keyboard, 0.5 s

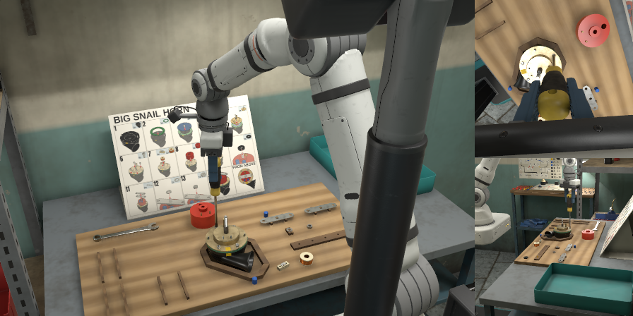R -63 608 999, -1 100 1, 4 0 100, 31. Base. Camera 1704, -1 50 87, 100 1 0

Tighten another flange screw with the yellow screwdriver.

> r9 e25 x10
